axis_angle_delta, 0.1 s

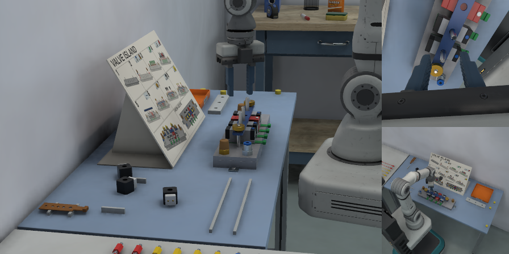R 358 57 159, 0 0 -100, -76 -65 0, 40. Camera -178 1516 566, 40 -86 -31, -91 -41 -2

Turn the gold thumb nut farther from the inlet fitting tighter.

position: 0.4 -2.3 0.0; rotation: -0.01 0.00 1.00 29.5
